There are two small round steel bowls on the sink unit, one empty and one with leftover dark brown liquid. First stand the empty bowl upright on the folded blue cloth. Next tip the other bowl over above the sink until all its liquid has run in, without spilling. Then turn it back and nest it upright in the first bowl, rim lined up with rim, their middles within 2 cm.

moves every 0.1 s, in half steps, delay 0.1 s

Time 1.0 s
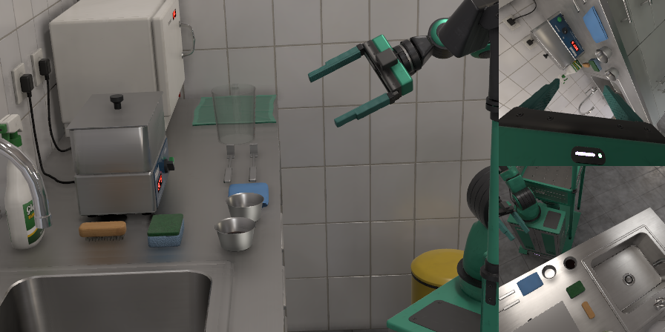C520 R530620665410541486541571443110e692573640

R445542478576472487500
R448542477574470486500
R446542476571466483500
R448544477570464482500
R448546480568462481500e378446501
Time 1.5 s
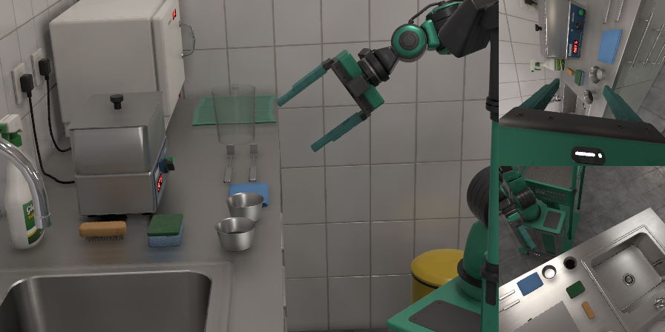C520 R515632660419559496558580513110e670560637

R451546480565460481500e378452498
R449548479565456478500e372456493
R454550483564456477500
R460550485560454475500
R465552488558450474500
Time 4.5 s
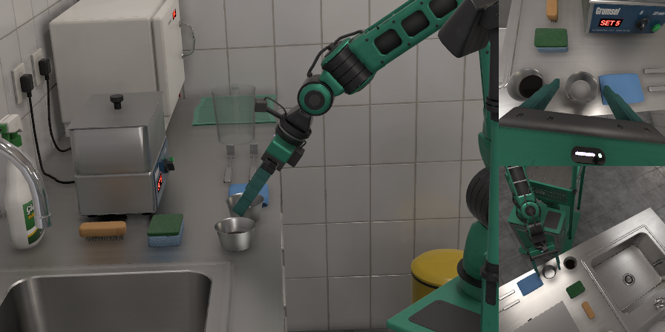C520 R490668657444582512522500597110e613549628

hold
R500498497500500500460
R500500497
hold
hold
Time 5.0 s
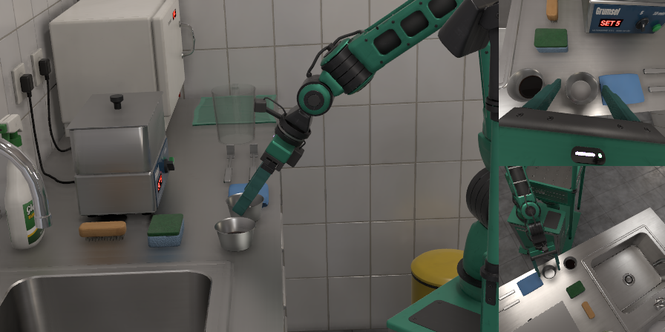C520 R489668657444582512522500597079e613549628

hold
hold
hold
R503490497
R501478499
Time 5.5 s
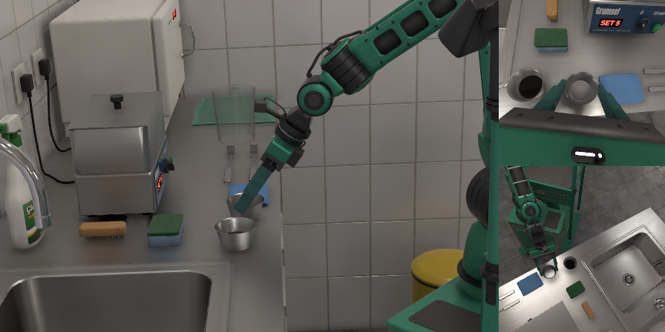C520 R489667657444582512522500597079e613549629

R501462501
R502450513503502500500
R504448538501506501500
R505458566500510500500
R506478586500514500500
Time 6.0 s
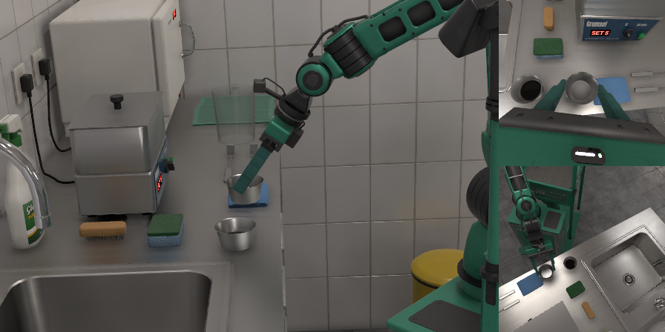C520 R490657665445582515526500596079e618548630

R507496592500518500500
R506512586501520501500
R507520568501516501500
R505528542503512500500
R504534522501508499500
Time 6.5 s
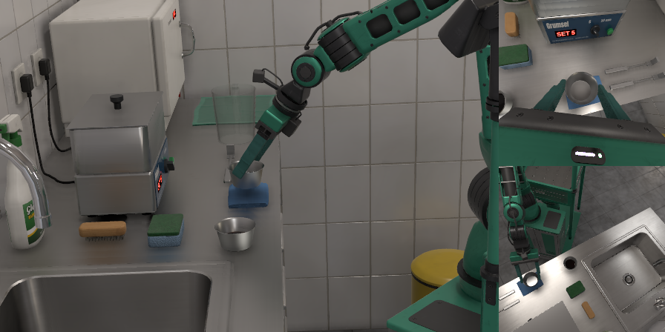C520 R491662685448582523540499591079e611549630

R503526508500506500500
R501516501
hold
R503502497
hold
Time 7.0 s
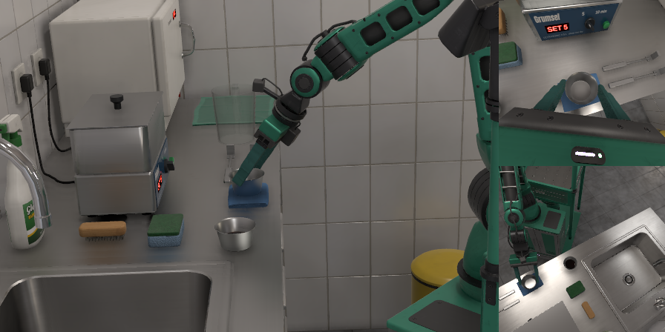C520 R491665686448582524542500591079e608549630

hold
R503500497501500499531
hold
hold
hold
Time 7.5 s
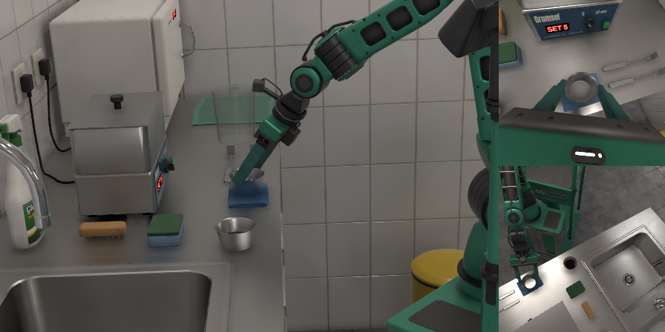C520 R491665687448582524542500591108e608549630

hold
hold
hold
hold
R503484497
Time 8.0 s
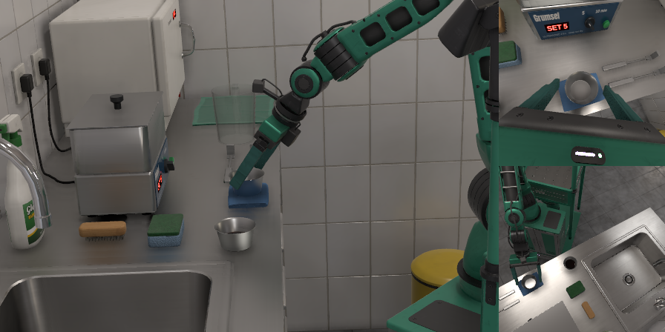C520 R491665686449582524542499591110e608549630

R505470494
R509446484500498500500
R510434468
R506442433500494500500
R503470401500488500500
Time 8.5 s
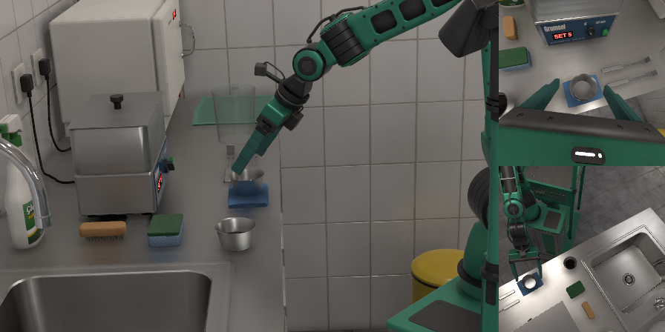C520 R492653680448582523540500592110e619548630

R502488384500482500500
R502498381500478500500
R501502375500474500500
R500502377500472500500
R500502382499472499500e483500504
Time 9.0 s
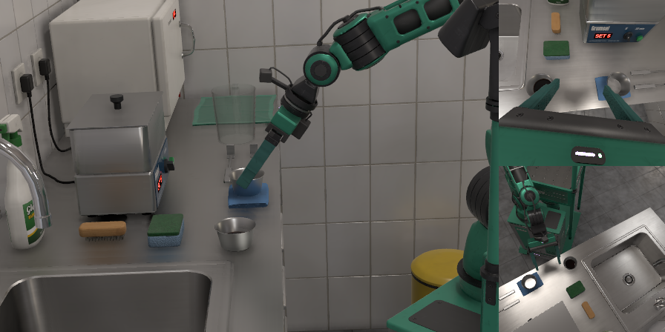C520 R493652648444582512520499598110e627548629

R501502385499474499500
R501506397500476500500
R501510421499478501500
R503514449497484500500
R503512473499490499500
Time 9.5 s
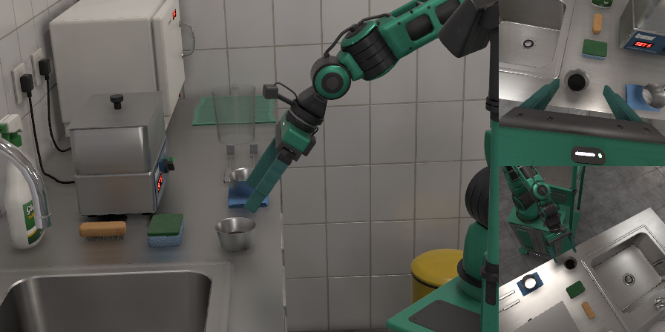C520 R493654626443582501500500600110e627548630

R501508487
hold
hold
hold
R496506496
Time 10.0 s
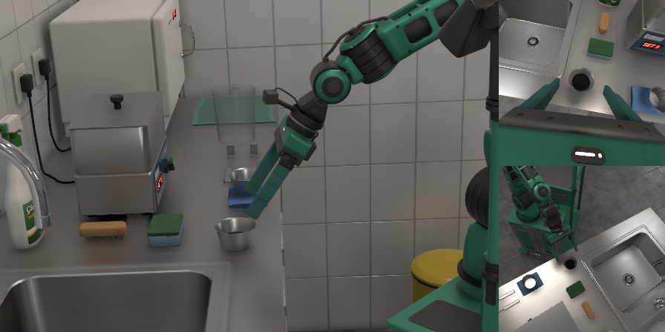C520 R493656624443582499498500600110e626548630

R490516496
R479532497
R470542497
R470542497
R477534498
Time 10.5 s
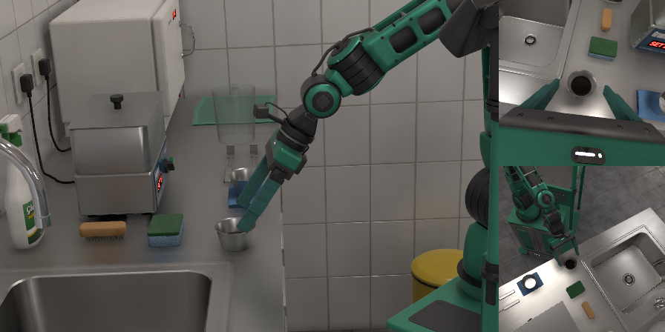C520 R487665624443582499498500600110e615548627

R483524498
R490514499
R497504497
hold
hold
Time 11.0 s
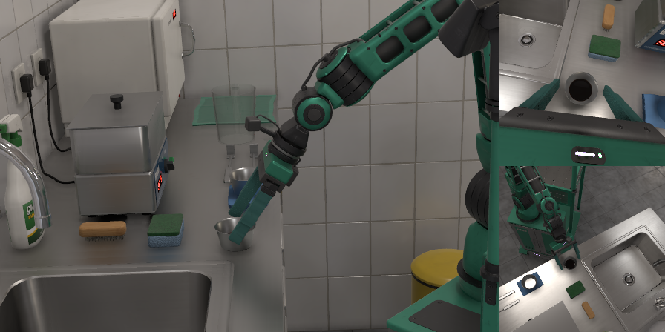C520 R484668624443582499498500600110e610549625

hold
R501500499500500500460
hold
hold
R501498496
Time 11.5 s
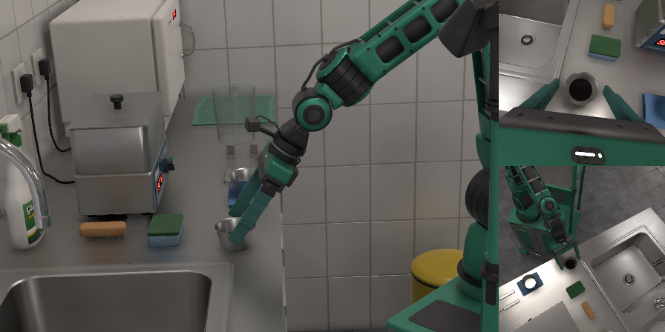C520 R484668624443582499498500600087e610549625

hold
hold
hold
hold
R501492499
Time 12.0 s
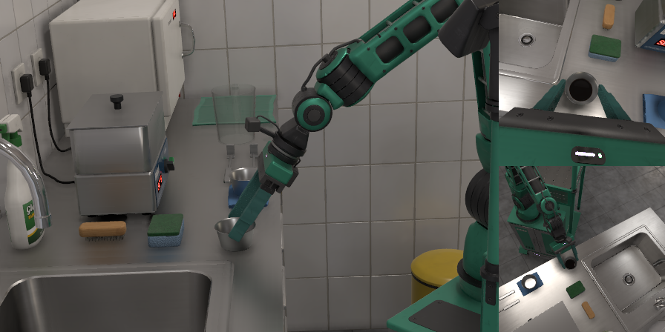C520 R484668624443582499498500600080e610549625

R500482497
R500468494
R498456487501502501500
R488448471501506501500
R475450450500508500500
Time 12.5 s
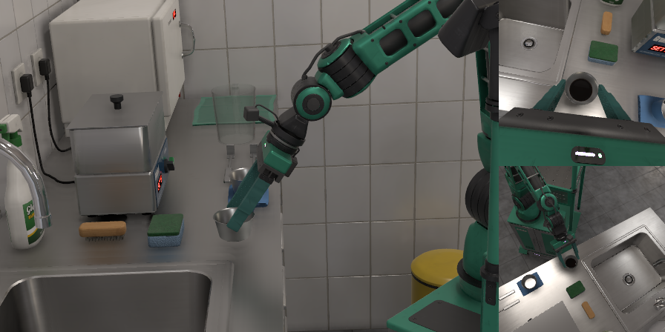C520 R483660622443582501500500600080e614549626

R460468427500510500500
R453486412500512500500
R451496408501514501500
R451498408500514503500
R449500407499514501500
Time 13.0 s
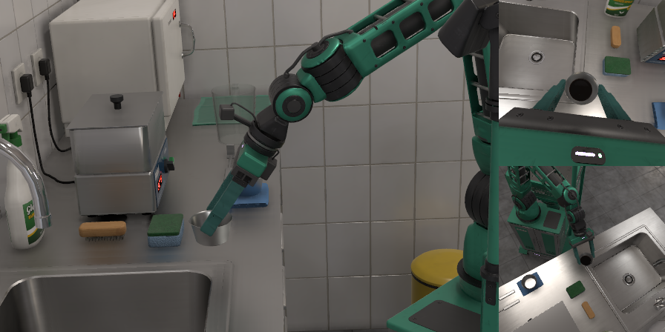C520 R471656600443582507512500599080e600551617

R450500409500514500500e420526442
R450498409501514501500
R452498409501514501500
R453498415499514499500
R457498424497514495500
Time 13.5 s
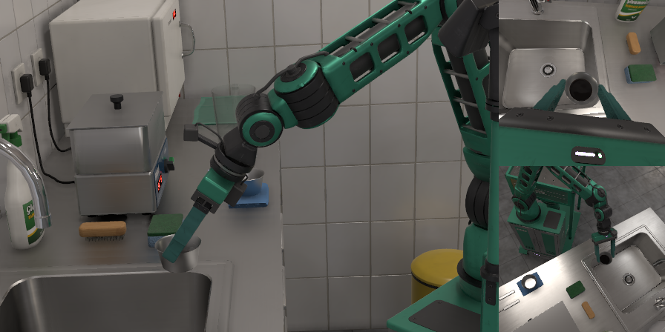C520 R458656576446583515525500597080e583558601

R464498433495514490500
R471500445492514485500
R479500460487514478500
R484504470483514474500
R491506484481514473500
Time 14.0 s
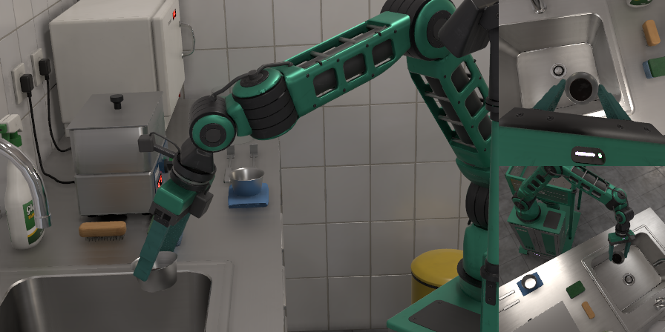C520 R451657562465593512539503592080e568568592

R495508490478514470500
R498512493478514470500
R497512497478514470500
R497512497477514472500
R496510499474516472500
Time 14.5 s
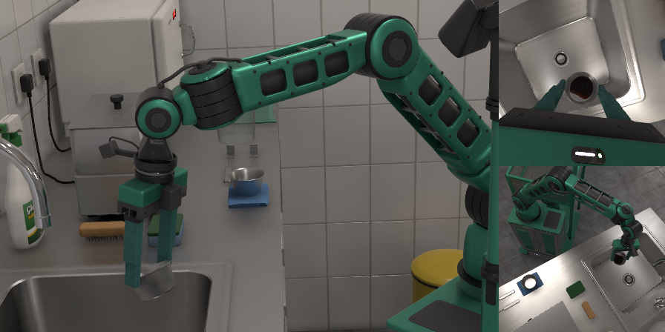C520 R450660561490599498551507585080e552577598

R494506497474516472500
R494504500476514473500
R494504500474514475500
R494502500472516475500
R494498500472516475500
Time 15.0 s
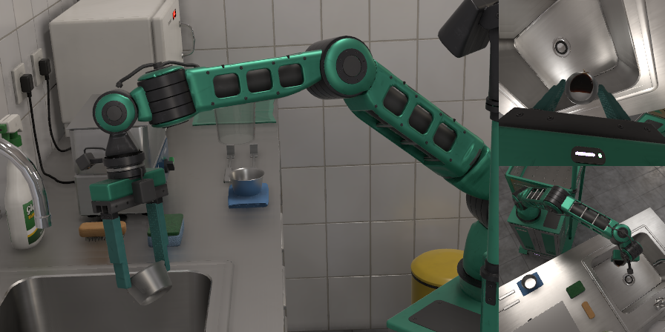C520 R448661562515595472567511574080e535589612

R496496502473514476500
R495496503472514478500
R495494503470516479500
R496492504469516478500
R496492504469514478500
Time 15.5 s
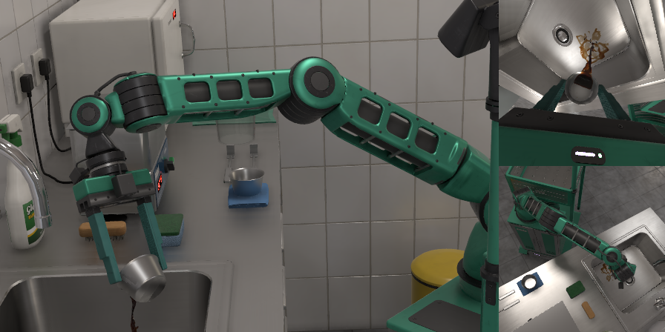C520 R446660563527582449578513562080e525602627

R495494506469514480500
R496494504468516482500
R497494506468514482500
R496496507468512482500
R497496506469510483500
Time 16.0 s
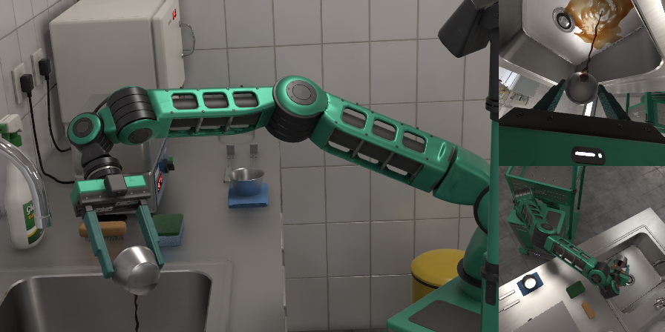C520 R444659565532558425587514547080e519616644

R499496507474510487500
R502498504481506491500
R501496501488504495500
R503498497494500497500
R504498498497500500500
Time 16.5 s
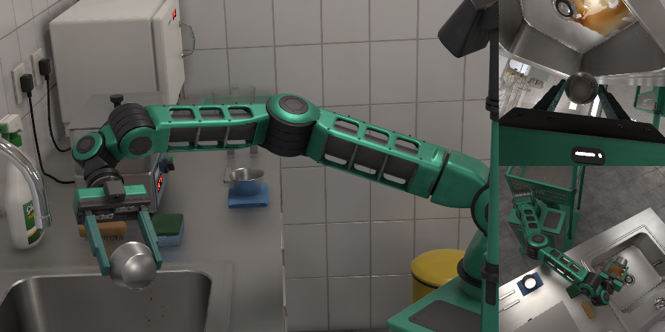C520 R443658566531544416590514541080e517625653

hold
hold
hold
hold
R504500498
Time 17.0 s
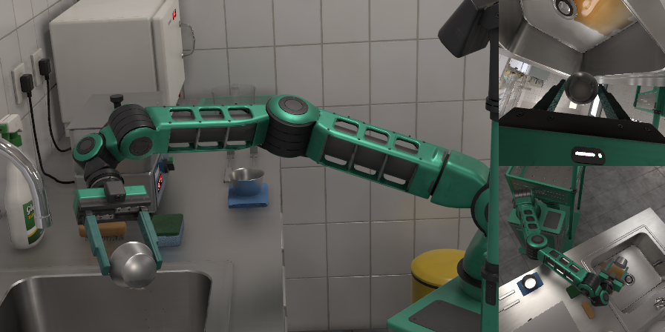C520 R443658566531543415590514541080e517625654

hold
hold
hold
R504500498503500503500
R504500498507498507500
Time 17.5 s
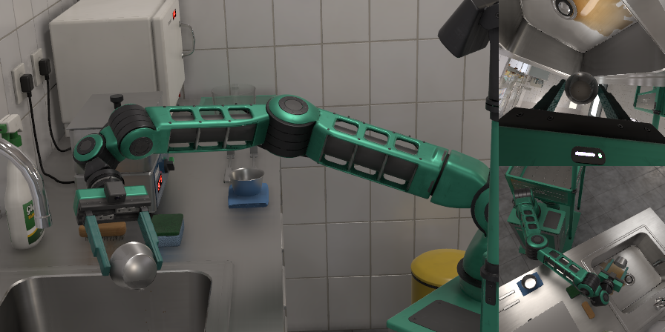C520 R443659566531544416590514541080e517625654

R504500498513496512500
R504500498522494517500
R504500501530492524500
R504498504536488529500
R506496514540488533500
